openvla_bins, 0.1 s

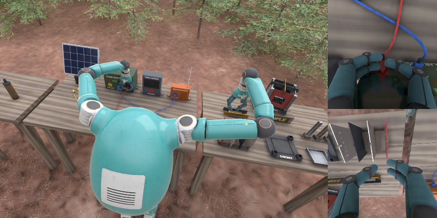R 422 -6 1080, -8 72 69, -98 -17 6, 20, tips 0 -19 145, 12 18 147, -12 18 147. L -297 -156 1458, -7 69 72, -99 -16 5, 4, tips 0 12 129, 12 -8 130, -12 -10 131. Base. Camera 950, 8 -73 -68

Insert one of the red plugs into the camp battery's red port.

128 128 128 128 128 128 41 128 128 128 128 128 128 128 128 128 128 126 128 128 128 128 0 128 128 128 128 128 128 128 128 128 128 128 128
